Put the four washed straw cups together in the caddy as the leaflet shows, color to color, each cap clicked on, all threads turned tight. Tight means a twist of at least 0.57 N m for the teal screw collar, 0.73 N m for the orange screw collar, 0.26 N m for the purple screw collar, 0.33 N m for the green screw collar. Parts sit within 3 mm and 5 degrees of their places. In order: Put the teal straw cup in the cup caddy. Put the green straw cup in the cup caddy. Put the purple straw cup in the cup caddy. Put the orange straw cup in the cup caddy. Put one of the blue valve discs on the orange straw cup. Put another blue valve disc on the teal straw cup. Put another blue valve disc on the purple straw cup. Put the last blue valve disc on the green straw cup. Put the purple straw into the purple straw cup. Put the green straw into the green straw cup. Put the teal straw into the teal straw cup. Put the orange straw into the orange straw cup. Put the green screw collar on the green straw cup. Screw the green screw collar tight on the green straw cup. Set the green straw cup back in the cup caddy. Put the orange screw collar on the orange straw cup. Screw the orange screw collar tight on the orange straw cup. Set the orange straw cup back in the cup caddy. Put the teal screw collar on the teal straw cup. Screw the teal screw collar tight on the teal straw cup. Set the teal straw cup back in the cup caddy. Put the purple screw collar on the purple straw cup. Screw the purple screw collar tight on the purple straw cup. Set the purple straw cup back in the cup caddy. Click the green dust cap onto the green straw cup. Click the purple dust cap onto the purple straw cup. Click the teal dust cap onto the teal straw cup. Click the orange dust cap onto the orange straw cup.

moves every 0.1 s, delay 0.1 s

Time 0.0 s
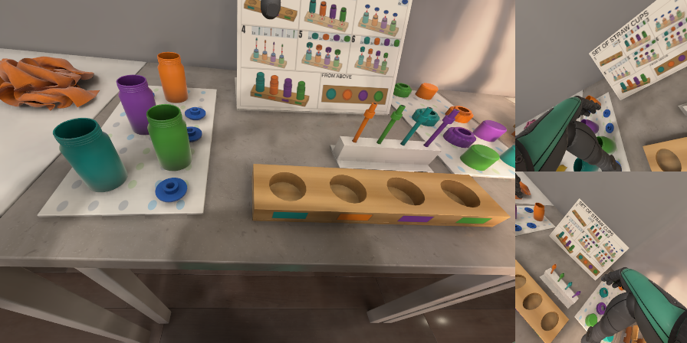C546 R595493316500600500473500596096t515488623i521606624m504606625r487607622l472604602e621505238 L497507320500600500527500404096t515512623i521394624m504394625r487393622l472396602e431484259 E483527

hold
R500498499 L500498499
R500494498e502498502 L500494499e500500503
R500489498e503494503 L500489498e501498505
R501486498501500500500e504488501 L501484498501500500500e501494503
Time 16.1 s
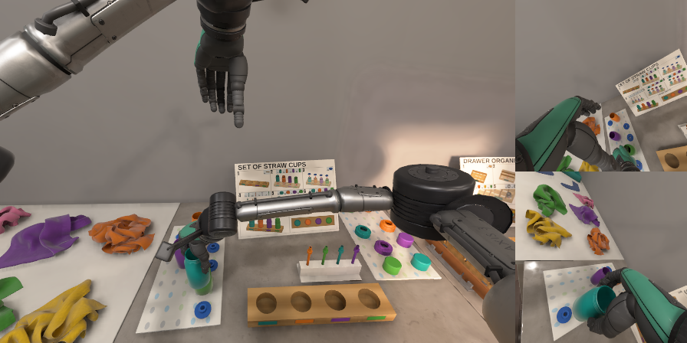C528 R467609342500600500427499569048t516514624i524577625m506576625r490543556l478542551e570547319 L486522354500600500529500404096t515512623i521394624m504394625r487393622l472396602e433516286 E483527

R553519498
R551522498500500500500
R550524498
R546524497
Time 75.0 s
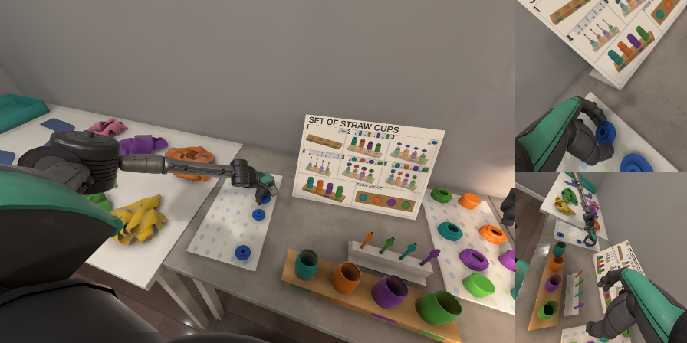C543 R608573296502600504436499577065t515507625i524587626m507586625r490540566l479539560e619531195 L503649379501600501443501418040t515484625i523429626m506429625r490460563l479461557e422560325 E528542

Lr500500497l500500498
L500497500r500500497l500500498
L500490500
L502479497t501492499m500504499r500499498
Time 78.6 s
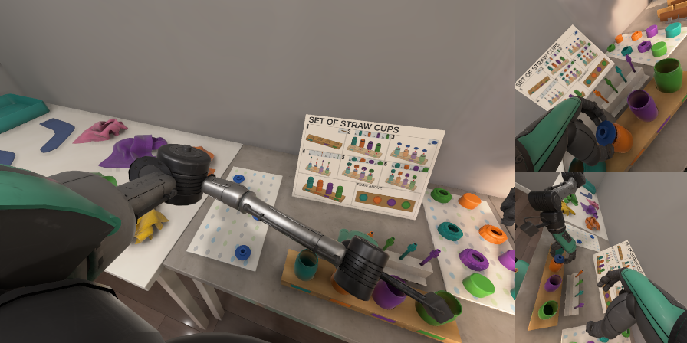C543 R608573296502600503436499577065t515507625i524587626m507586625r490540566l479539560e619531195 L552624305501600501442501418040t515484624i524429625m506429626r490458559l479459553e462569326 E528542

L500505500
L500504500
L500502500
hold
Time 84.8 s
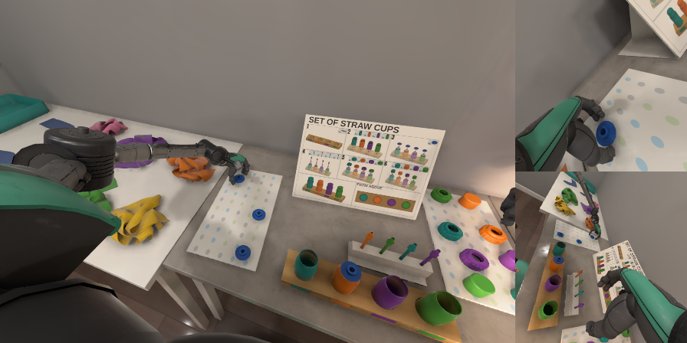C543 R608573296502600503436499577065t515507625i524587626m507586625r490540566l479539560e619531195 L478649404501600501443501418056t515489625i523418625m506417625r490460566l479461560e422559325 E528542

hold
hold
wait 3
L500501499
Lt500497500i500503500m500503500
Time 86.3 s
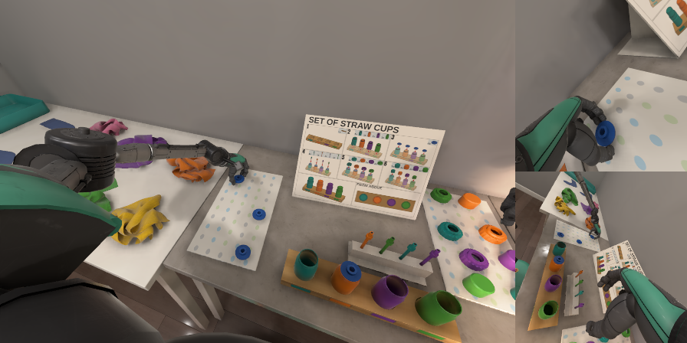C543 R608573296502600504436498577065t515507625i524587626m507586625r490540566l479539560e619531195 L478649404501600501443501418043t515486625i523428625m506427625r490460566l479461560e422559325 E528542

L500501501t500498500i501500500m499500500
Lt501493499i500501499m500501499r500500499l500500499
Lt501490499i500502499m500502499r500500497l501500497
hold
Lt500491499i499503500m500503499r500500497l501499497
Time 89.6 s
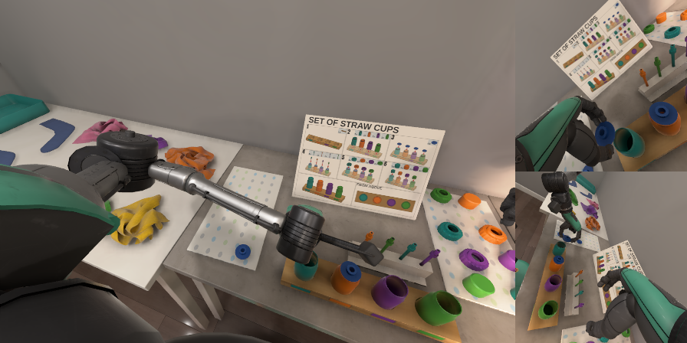C543 R608573296502600503436499577065t515507625i524587626m507586625r490540566l479539560e619531195 L528617315501600501465501406040t514485624i523430625m506429625r490458558l478459552e442565328 E528542

L502507496t501493500i500503500
L500503499t501494500m500503500
Lr500501501l501501501
Lm500503499
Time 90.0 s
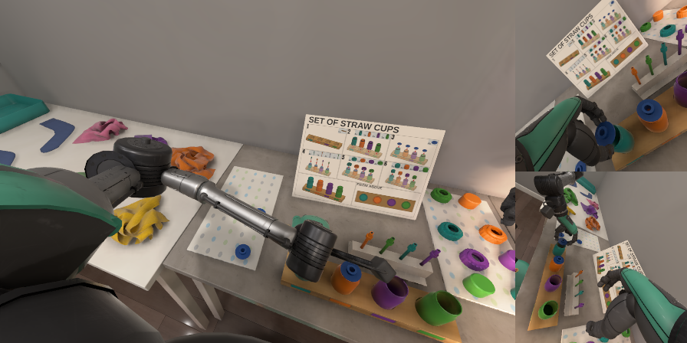C543 R608573296502600503436499577065t515507625i524587626m507586625r490540566l479539560e620531195 L529619313500600500466501406040t515485625i524430625m506429625r490458558l478459552e444566328 E528542

hold
hold
hold
L499504500501500499500
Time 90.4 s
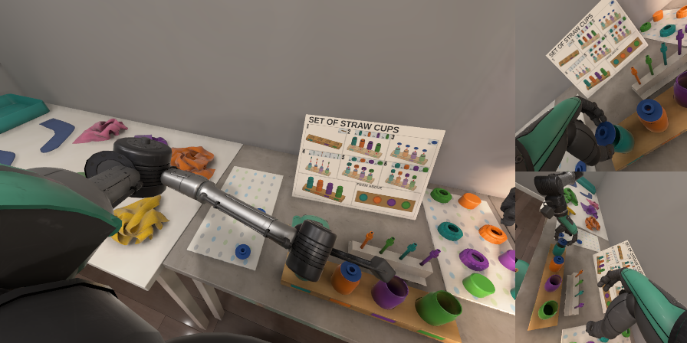C543 R608573296502600503436499577065t515507625i524587626m507586625r490540566l479539560e619531195 L529619313500600500466500406040t515485625i524430626m506429625r490459559l479460553e444566328 E528542

L499509500
L500510500
L500508500
L500506500
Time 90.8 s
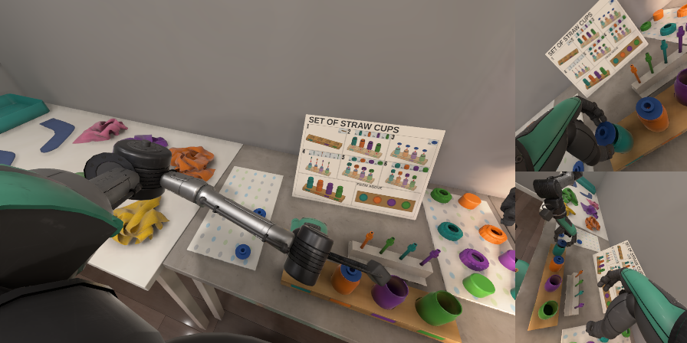C543 R608573296502600503436499577065t515507625i524587626m507586625r490540566l479539560e619531195 L529623313501600501466502406040t515485625i524430626m506429625r490459559l479460553e443568327 E528542

L500504500
L500504500
L500504500
L500503500
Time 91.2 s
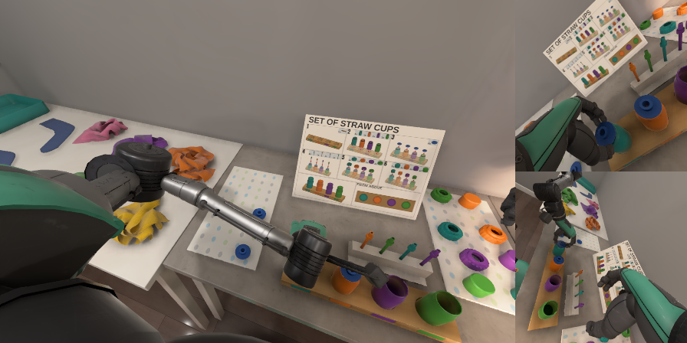C543 R608573296502600503436499577065t515507625i524587626m507586625r490540566l479539560e619531195 L529625313501600501466502406040t515485625i524430626m506429625r490459559l479460553e443568327 E528542

hold
hold
Lt500495500i500502500m500502500
Lt500498500i500501500m500501500
Lt500501500i500499500m500499500
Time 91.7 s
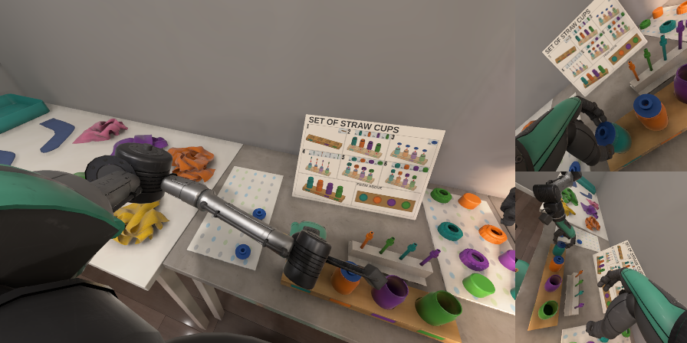C543 R608573296502600503436499577065t515507625i524587626m507586625r490540566l479539560e619531195 L529626313501600501466502406040t515485625i524430626m506429625r490459559l479460553e443568326 E528542

Lt500501500i500499500m500499500
Lt500502500i500498500m500498500
Lt500503500i500497500m500497500
Lt500505500i500493500m500493500r500500501l500500501
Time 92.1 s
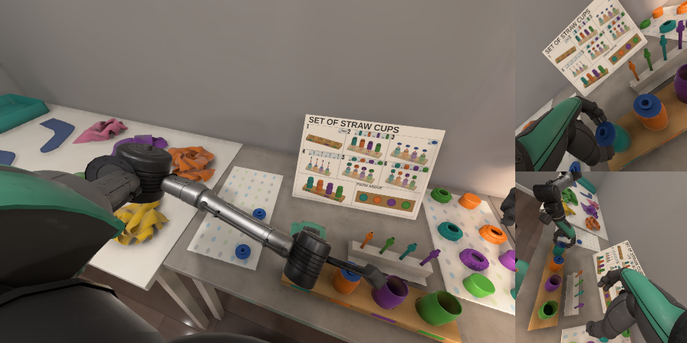C543 R608573296502600503436499577065t515507625i524587626m507586625r490540566l479539560e619531195 L529626313501600501466502406044t515487625i524428626m506427625r490459559l479460553e443568326 E528542

Lt500508500i500487500m500488500r500501504l500501503
Lt500505500r500501505l500501504
Lt500501500r500501505l500501504
Lr500500502l501501502
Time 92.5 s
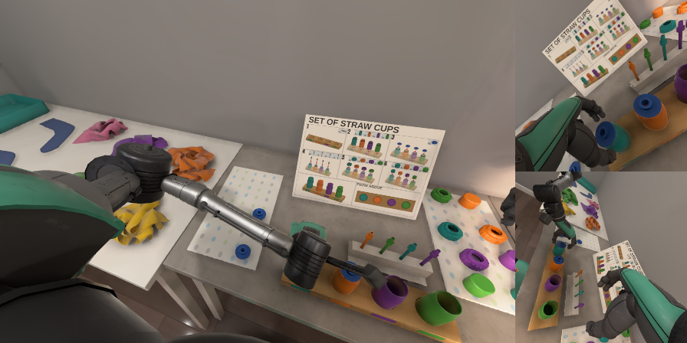C543 R608573296502600503436499577065t515507625i524587626m507586625r490540566l479539560e619531195 L529626313501600501466502406063t515494625i524416626m507416625r490460563l478461557e443568326 E528542

Lr500500502l501500502
Lt500499500
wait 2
L500493500
L499485501t500499500
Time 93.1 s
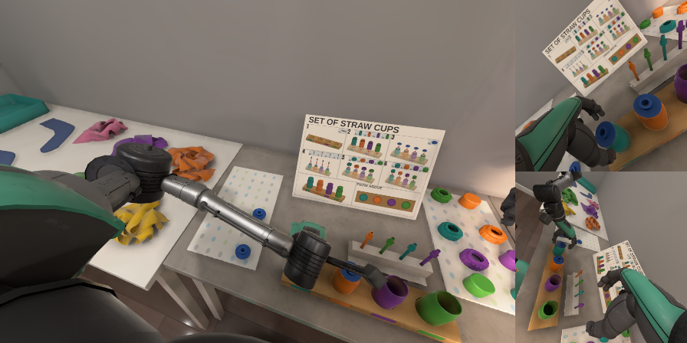C543 R608573296502600503436499577065t515507625i524587626m507586625r490540566l479539560e619531195 L529625313501600501466501406062t515492625i524415626m507415625r490460566l479461559e443568327 E528542

L495477506t500497500i500501500m500502500
L491475513t500499500m499500500
L483488526t500498500m500502500e473482503
L476503538t500501500m500499500e462482499
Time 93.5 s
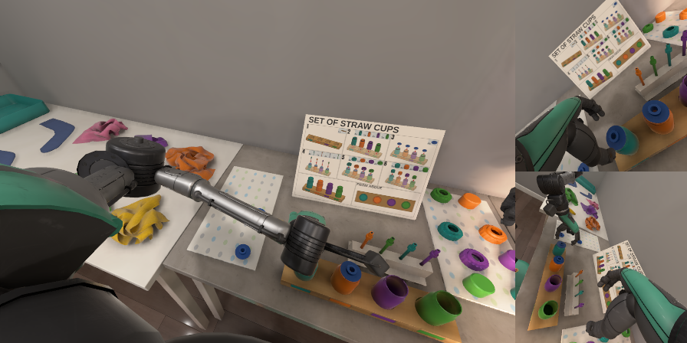C543 R608573296502600504436498577065t515507625i524587626m507586625r490540566l479539560e619531195 L526616317501600501466502406060t515491625i524416626m506416625r490460566l479461559e436563328 E528542

L472514542e459486494
L472519542
L473521541
L474523540
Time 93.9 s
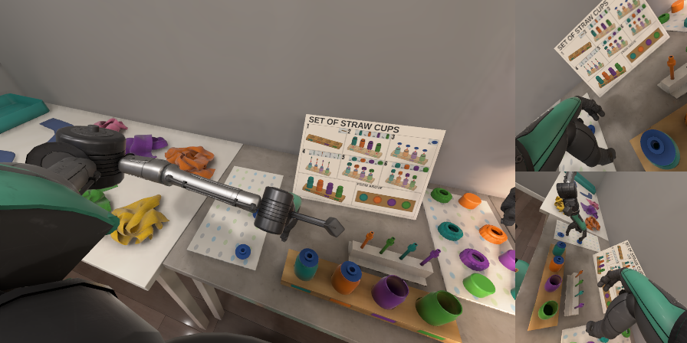C543 R608573296502600503436499577065t515507625i524587626m507586625r490540566l479539560e620531195 L514623335501600501466501406060t515491625i524416626m506415625r490460566l479461559e420558324 E528542

L475525539
L475525538
L478523534
L481520529e495496498
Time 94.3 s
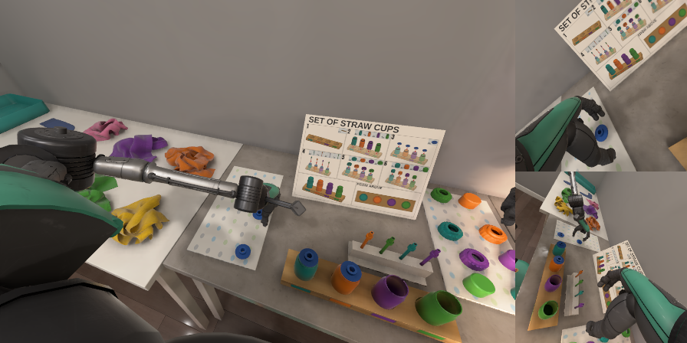C543 R608573296502600504436498577065t515507625i524587626m507586625r490540566l479539560e619531195 L503633352501600501466501406060t515491625i524416626m506415625r490460566l479461559e413557321 E528542

L486514521e498497499
L491509514
L495505506
hold
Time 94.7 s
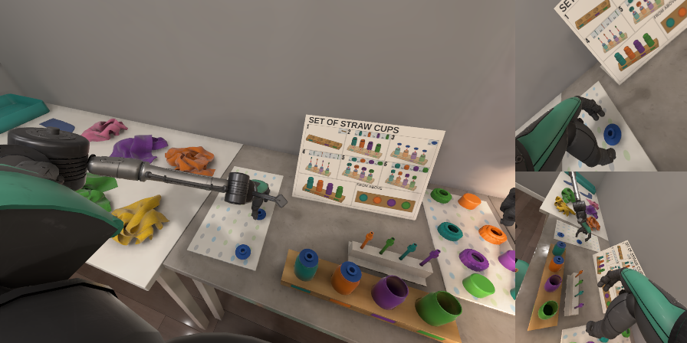C543 R608573296502600504436499577065t515507625i524587626m507586625r490540566l479539560e619531195 L498640361501600501466501406060t515491625i524416626m506415625r490460566l479461559e412556321 E528542

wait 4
L500500500
hold
hold
L501505502t500498500i500502500m500502500
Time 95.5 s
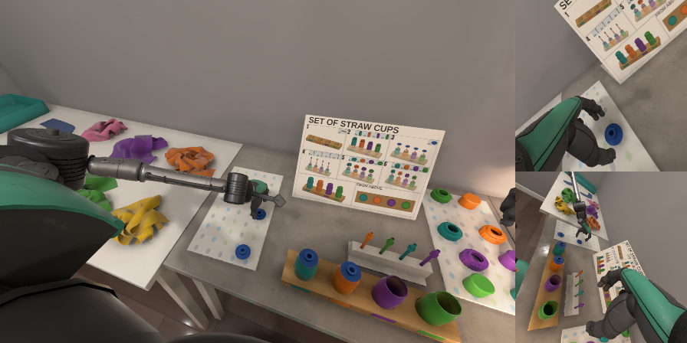C543 R608573296502600503436499577065t515507625i524587626m507586625r490540566l479539560e619531195 L498640361501600501466501406060t515491625i524416626m506415625r490460566l479461559e412556321 E528542

L502511503i500501500
L502516502t501493500i500503500m500504500r500500498l500500498
L501519501t500501500i500500499m500501500r500500501l500500501
L500517500t500496500i500503500m500503500r500500499l500500499
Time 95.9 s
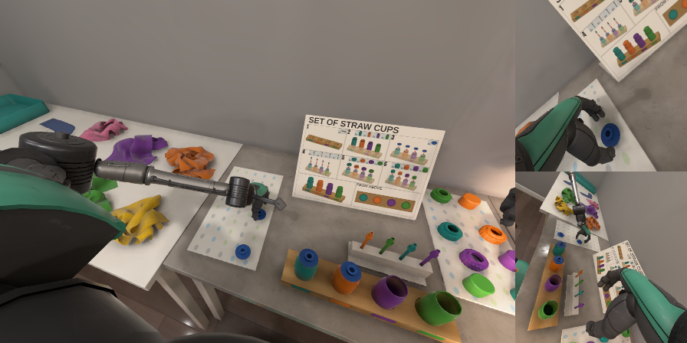C543 R608573296502600503436499577065t515507625i524587626m507586625r490540566l479539560e619531195 L498645362501600501466501406054t515487625i524418626m506418625r490460565l479461558e414558321 E528542

L500512500t500502500i500499500m500499500r500500501l500500501
L500506500
Li500499500
hold
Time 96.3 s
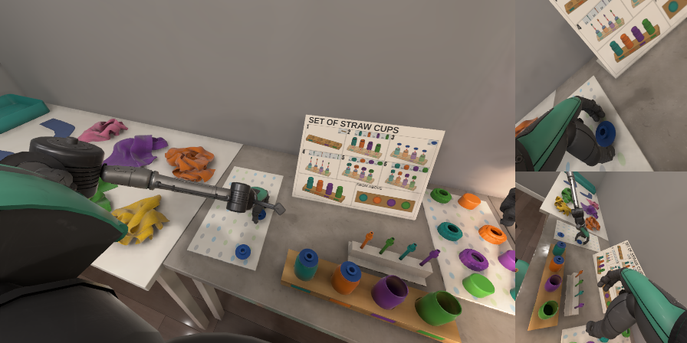C543 R608573296502600504436499577065t515507625i524587626m507586625r490540566l479539560e619531195 L498649362501600501466501406055t515488625i524418626m506417625r490460566l478461559e416561321 E528542

hold
hold
L499501499
Lt500502499
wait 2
Lt500502500
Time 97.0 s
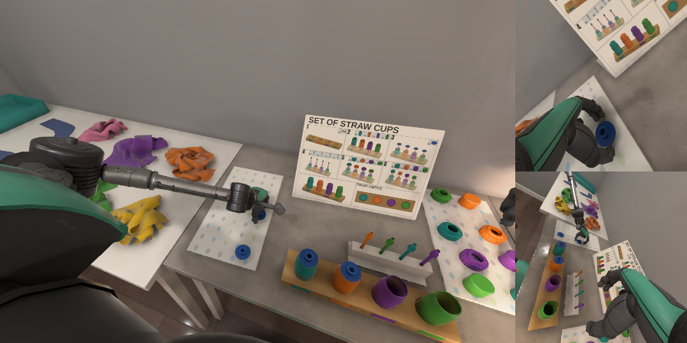C543 R608573296502600503436499577065t515507625i524587626m507586625r490540566l479539560e619531195 L498650362501600501466501406056t515488624i524418626m506418625r490460566l478461559e416561321 E528542

Lt500498501i500503500m500503500
Lt500495501i500505500m500505500
Li500505500
Lt500495500i500505500m500505500
Li500505500m500505500
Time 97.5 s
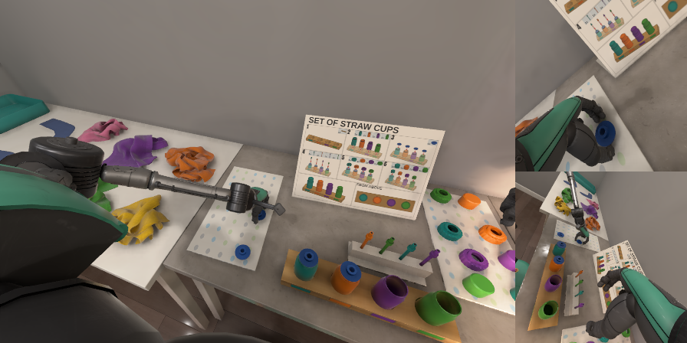C543 R608573296502600504436498577065t515507625i524587626m507586625r490540566l479539560e619531195 L498649362501600501466501406049t515487625i524422626m506422625r490460566l479461559e416561321 E528542

Li500506500m500505500
Lt501500500i500506500m500505500
Li500506500m500505500
Li500506500m500505500
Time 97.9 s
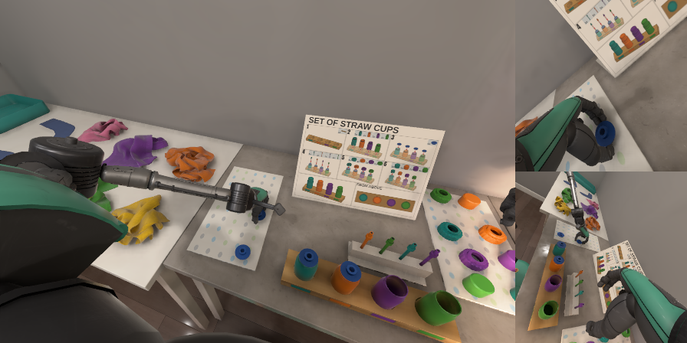C543 R608573296502600504436499577065t515507625i524587626m507586625r490540566l479539560e619531195 L498649361501600501466501406043t515486625i524428626m506428625r490460566l478461559e416561321 E528542

Lt500499500i500501500m500505500
Lt500499500m500505500
Lt500494499i499503499m500501499
Lt500489499i499506499m500502499r500500497l500500498
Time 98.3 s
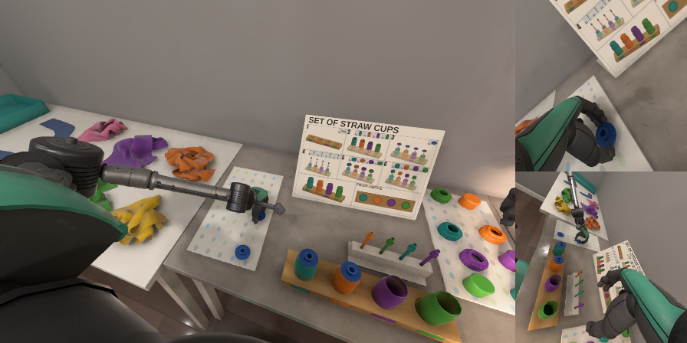C543 R608573296502600504436499577065t515507625i524587626m507586625r490540566l479539560e619531195 L498649362501600501466501406041t515488625i524431626m506432626r490460566l478461559e416561321 E528542

Ll501500497
Lm500503499r500500497
Lr500500497l501499497
hold
Lr500500497l500500498
